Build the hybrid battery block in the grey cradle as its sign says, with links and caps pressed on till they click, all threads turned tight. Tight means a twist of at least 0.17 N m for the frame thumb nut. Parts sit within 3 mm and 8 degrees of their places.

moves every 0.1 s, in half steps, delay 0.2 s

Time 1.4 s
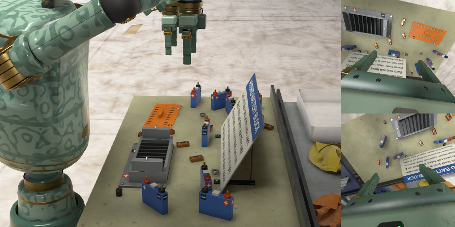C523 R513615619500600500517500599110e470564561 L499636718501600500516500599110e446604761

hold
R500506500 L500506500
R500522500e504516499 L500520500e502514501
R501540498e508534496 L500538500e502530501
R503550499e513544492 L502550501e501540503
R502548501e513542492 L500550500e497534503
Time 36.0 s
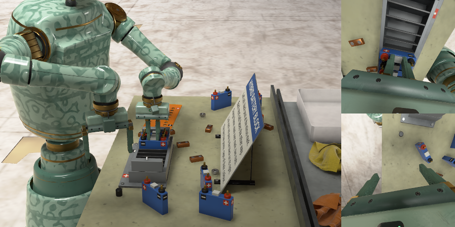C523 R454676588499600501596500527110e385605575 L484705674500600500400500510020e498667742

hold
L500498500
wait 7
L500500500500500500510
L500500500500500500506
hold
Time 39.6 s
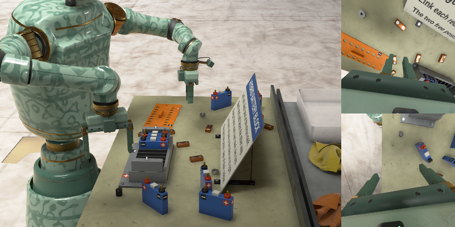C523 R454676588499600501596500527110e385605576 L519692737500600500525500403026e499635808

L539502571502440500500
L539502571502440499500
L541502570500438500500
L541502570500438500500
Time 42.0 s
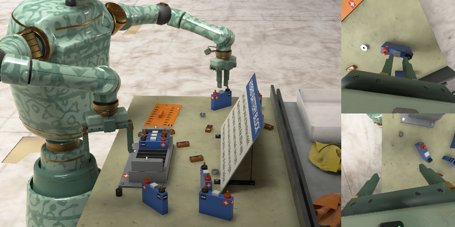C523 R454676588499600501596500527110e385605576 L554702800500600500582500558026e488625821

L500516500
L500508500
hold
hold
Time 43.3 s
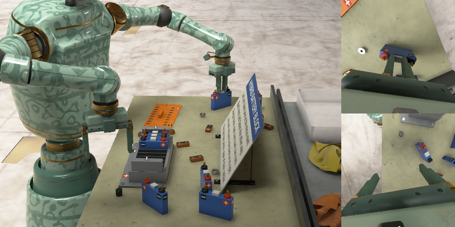C523 R454676588499600501596500527110e385605576 L553706799500600501582500557020e489626820

L471454404500512498500
L464464383500516500500
L460468376498518501500
L456470377498518501500
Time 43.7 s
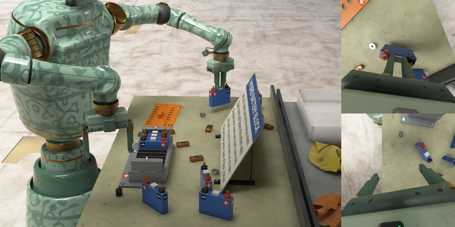C523 R454676588499600500596500527110e385605576 L549698785500600500585500552020e489625820

L453470376500518500500
L451470376500518500500e537526459
L450472379498518500500e541522452
L447472382498518501500
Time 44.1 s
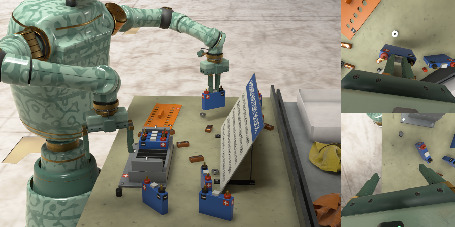C523 R454676588499600500596501527110e385605576 L540692760500600501591500541020e496630813

L443472383498518500500
L439470384500518498500
L437470384500518500500
L436470386498518500500
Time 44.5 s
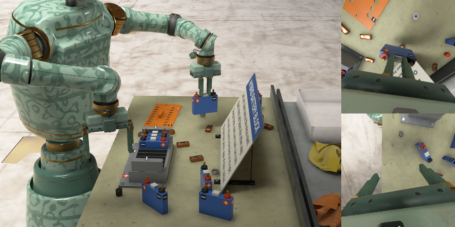C523 R454676588499600500596501527110e385605575 L529687735500600500596500529020e505635800

L434472389498516501500
L429472392498516501500
L427472393498518500500
L425472393500518500500
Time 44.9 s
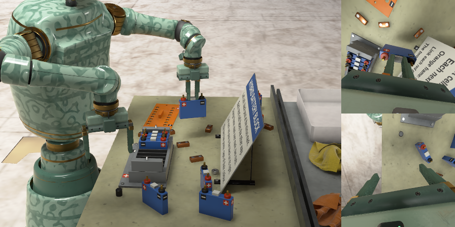C523 R454676588499600500596501527110e385605575 L516682711500600500599500517020e514636779

L424472396500518500500e512490379
L422472398498518501500
L421474401498516501500
L422480406498516501500
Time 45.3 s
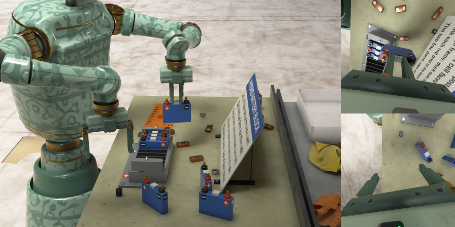C523 R454676588499600500596501527110e385605576 L500677689500600501600500504020e517633754

L429490415498514500500e476498399
L450510443498510500500
L474522470
L492518492500502500500
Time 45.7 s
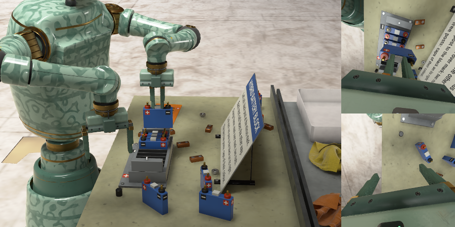C523 R454676588499600500596501527110e385605576 L485675670500600500600500493020e513632733

hold
hold
hold
hold
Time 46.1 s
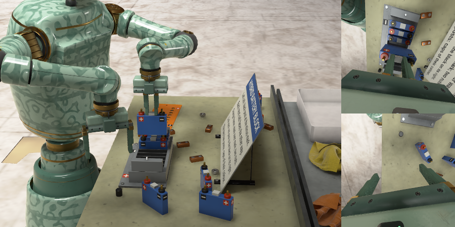C523 R454676588499600501596500527110e385605576 L483678667500600500600500491020e512634732

hold
hold
L499496502
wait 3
L500518500
L500540500499500502500
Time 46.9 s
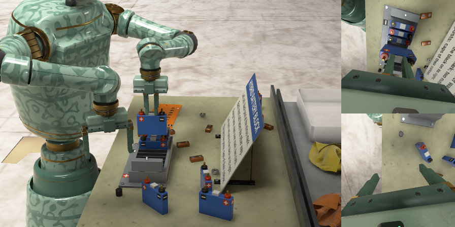C523 R454676588499600501596500527110e385605576 L483678668500600500600500491020e512634732

L498558501
L498562501e484558508
L498554501
L498540500
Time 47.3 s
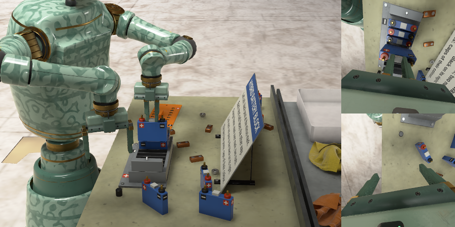C523 R454676588499600501596500527110e385605576 L483688667499600500600501491020e509644734

L498534500
L498536501
L500540500
L500536500
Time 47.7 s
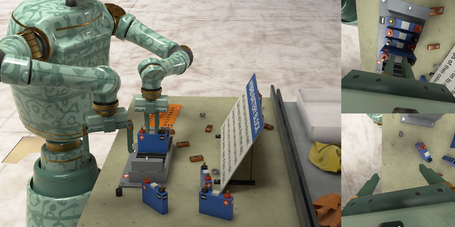C523 R454676588500600500596500527110e385605576 L483697668500600500600500491020e507651735

L500526500
L500518500
hold
hold
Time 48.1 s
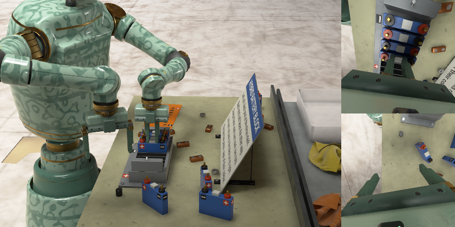C523 R454676588499600501596500527110e385605575 L483705667499600500600501491020e505655736

hold
L500496500
hold
hold
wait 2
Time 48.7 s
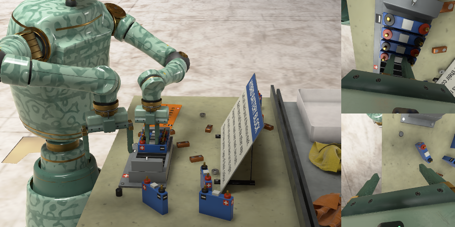C523 R454676588499600501596500527110e385605575 L483705667499600500600501491020e505655736

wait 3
L498498501500500500510
L498498500500500500506
hold
hold
L501494502
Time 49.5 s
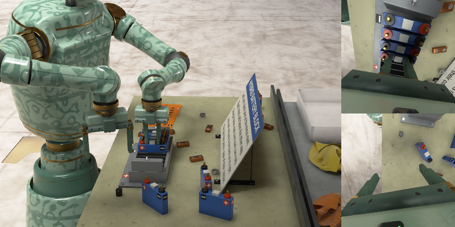C523 R454676588499600501596500527110e385605575 L483705667499600500600501491026e505655736

L501474502
L509452510499498498500
L532438535498492499500
L555440562498486501500
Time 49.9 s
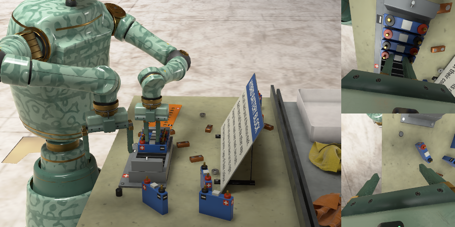C523 R454676588499600501596500527110e385605575 L484700668500600500600500492026e507651736

L576460586496480501500e533474603
L587482595496478501500e519492621
L591500603496476501500e506500627
L591506603496476501500e495498623
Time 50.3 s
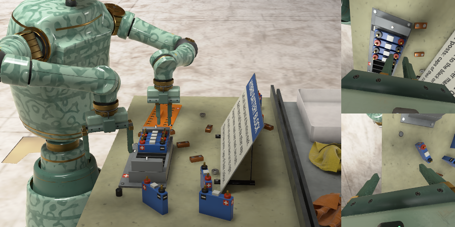C523 R454676588499600501596500527110e385605575 L498691684500600496600500504026e513645755

L590508601496478499500
L590508601498478499500
L590510601498476499500
L590510601496476499500
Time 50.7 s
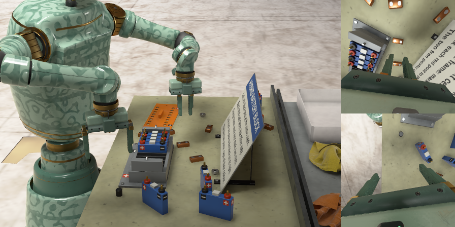C523 R454676588499600501596500527110e385605575 L517693705501600493598501521026e511644780

L592508600495478497500
L592508600495478497500
L592508600497476497500
L590508601497476497500
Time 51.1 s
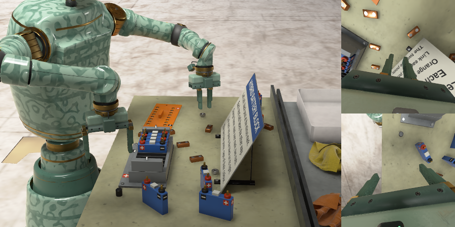C523 R454676588499600501596500527110e385605575 L536694726503599490593501536026e505640797

L590508599497478497500
L590510599497478497500
L590508601497476497500
L590508601497476495500
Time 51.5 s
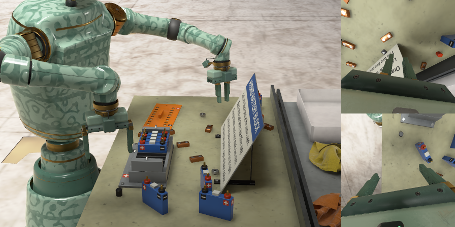C523 R454676588499600501596500527110e385605575 L555696747506599488586501551026e501637805

L592508600497478495500
L591508596497478495500
L588508591497478497500
L577506581497480497500
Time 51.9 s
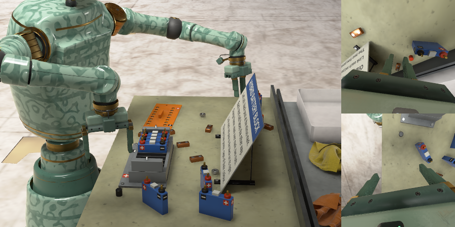C523 R454676588499600501596500527110e385605575 L574698769511599487576500565026e502637804

L559504561499486496500
L539502539501490496500
L519500518
hold
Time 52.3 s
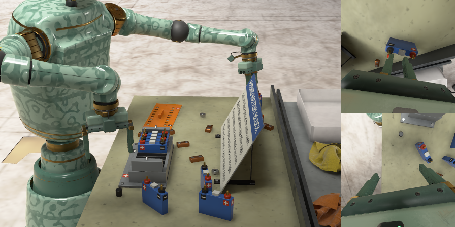C523 R454676588499600500596500527110e385605575 L586699783514598486568501573026e507638796

hold
hold
hold
hold
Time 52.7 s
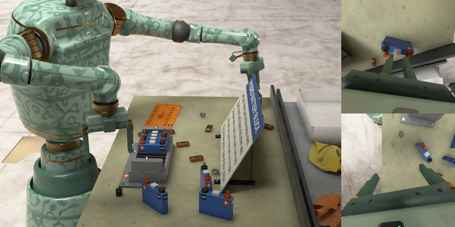C523 R454676588499600501596500527110e385605575 L587699784515598487568500573026e507638795

hold
L500500498
hold
L498498499
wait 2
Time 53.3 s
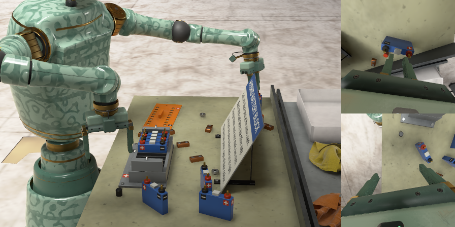C523 R454676588499600501596500527110e385605575 L587699783515598487568500573026e507638795

L496508501
L492520500
L490528501498500500500
L494528502
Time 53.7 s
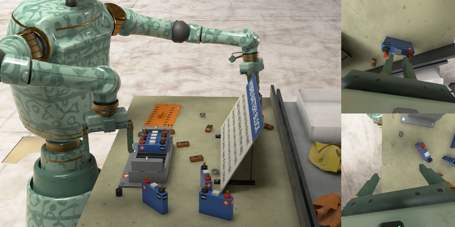C523 R454676588499600501596500527110e385605575 L586701783515598487568500573026e506639796

L498522501
L500512498
L500504500
hold
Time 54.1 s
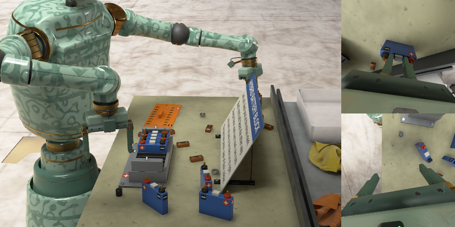C523 R454676588499600501596500527110e385605575 L585706783514598486568501573026e506641795

hold
L498500501500500500474
hold
hold
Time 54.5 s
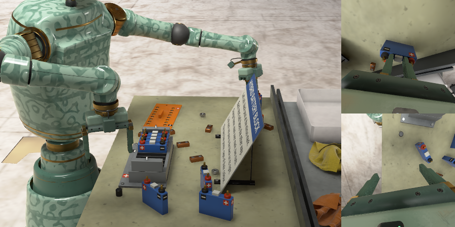C523 R454676588499600501596500527110e385605575 L586706783514598486568500573019e506641795

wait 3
L495478497500502500500
L485456489500504500500
L459442467500508500500
L428444444500514500500
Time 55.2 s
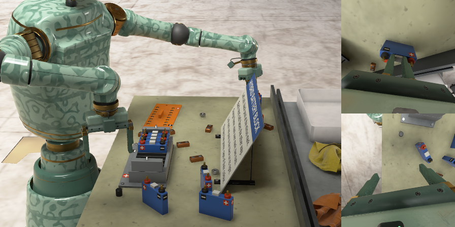C523 R454676588499600500596501527110e385605575 L585704783514598486569500573020e505640798

L409448426498520500500
L403452420498522500500
L402458416498520501500
L403460413498520501500
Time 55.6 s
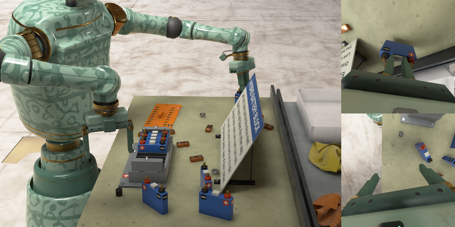C523 R454676588499600501596500527110e385605575 L570693771513598485576500565020e497634811

L405460413498522501500
L405460411498522501500
L406462409498522501500
L410464406498522501500
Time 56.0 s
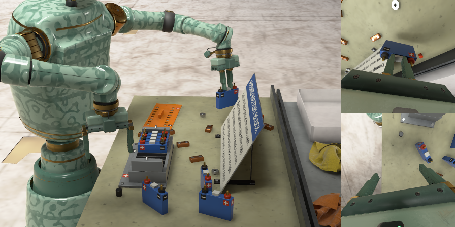C523 R454676588499600501596501527110e385605575 L551686753511598484585500553020e495631814

L411468405498522501500
L413470403498522501500
L414470400498522500500
L416472398500522500500
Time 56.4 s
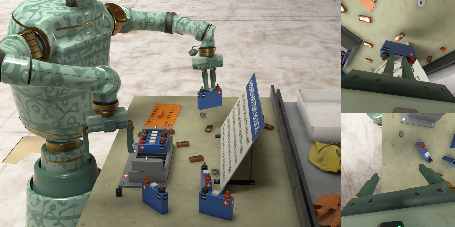C523 R454676588499600500596501527110e385605575 L532680734508598482592500540020e500634808

L418476397500522500500
L420478397498522500500
L420480397498520500500
L421482394498520500500
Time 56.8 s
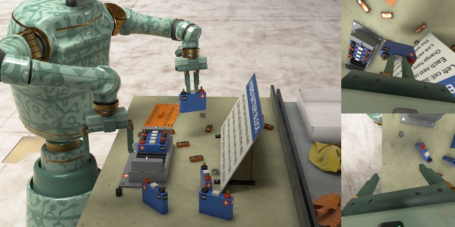C523 R454676588499600500596501527110e385605575 L515676712505598482597500525020e510638790

L425484393498522500500
L427488393498522500500
L429490392498522500500
L431492392498522500500e494506372
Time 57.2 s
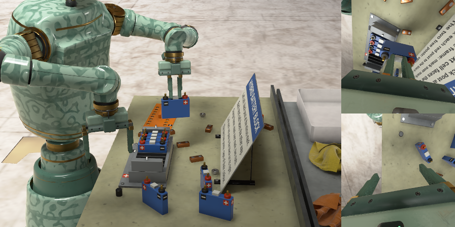C523 R454676588499600500596501527110e385605575 L499674690502598481600500510020e516638764

L438500396498520500500e482514381
L445510407498516500500e474518397
L464522439498510500500
L482528470498506501500
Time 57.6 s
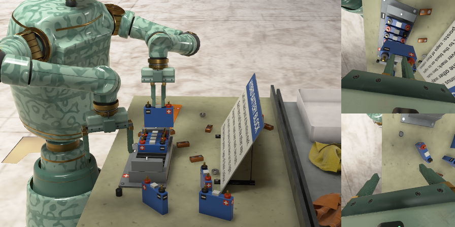C523 R454676588499600500596501527110e385605575 L486674667499598481600500495020e513640739

L494520493
hold
L500498502
hold
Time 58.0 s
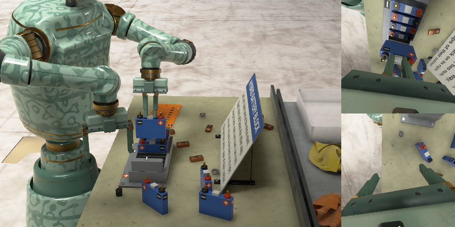C523 R454676588499600500596500527110e385605575 L482679661498598480600501491020e511644736

L500500500
L500518500
L499538498501500502500
L499554498
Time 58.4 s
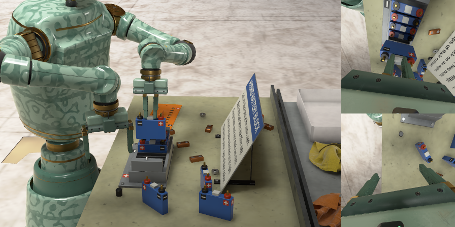C523 R454676588499600501596500527110e385605575 L482680661498598480600501491020e510645736

L500558500
L501548502
L499536502e482534509
L498532501e482532509
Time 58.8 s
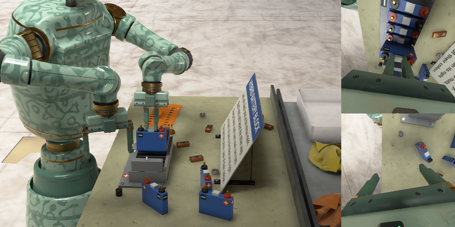C523 R454676588499600501596500527110e385605575 L483692661497598480600501491020e507653738

L498536500e484528508
L498536500e488524509
L498534500e489520507
L500524500
